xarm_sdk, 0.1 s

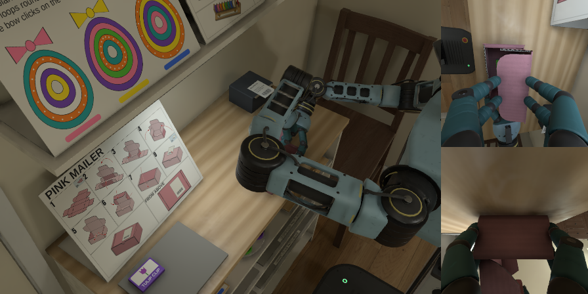R 460 -68 37, -2 81 -59, -100 -4 -1, 102, tips 20 -60 132, 19 57 133, -19 58 133, -19 -62 131. L 463 10 163, 21 1 -98, 98 5 21, 37, tips 19 25 130, 19 -29 131, -19 -29 131, -19 24 129. Base. Camera 46 809 1066, 41 -54 -73, -80 -60 -1
right.set_servo_cartesian([460.1, -68.0, 36.9, -179.2, 54.2, -87.3])
right.set_gripper_position(772)
right.move_thumb(19.6, -60.4, 132.4)
right.move_index(18.6, 57.3, 133.1)
right.move_middle(-18.6, 57.6, 132.8)
right.move_ring(-18.6, -62.2, 131.4)
left.set_servo_cartesian([463.2, 9.5, 163.0, 168.1, -0.2, 93.0])
left.set_gripper_position(284)
left.move_thumb(18.8, 24.5, 129.8)
left.move_index(18.6, -29.0, 131.1)
left.move_middle(-18.6, -29.0, 131.0)
left.move_ring(-18.6, 24.0, 129.3)
base.move(0.0, 0.0, 0.0)

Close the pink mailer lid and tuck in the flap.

right.set_servo_cartesian([463.1, -68.6, 34.3, -179.3, 54.5, -87.3])
right.set_gripper_position(661)
right.move_thumb(19.5, -22.6, 135.3)
right.move_index(17.6, 4.1, 130.1)
right.move_middle(-19.6, 21.6, 134.8)
right.move_ring(-19.6, -26.2, 135.6)
left.set_servo_cartesian([468.2, 9.1, 159.8, 169.5, 0.0, 92.9])
left.set_gripper_position(326)
left.move_thumb(18.8, 32.5, 132.8)
left.move_index(18.6, -27.8, 131.0)
left.move_middle(-18.6, -27.0, 131.0)
left.move_ring(-18.6, 33.0, 133.3)
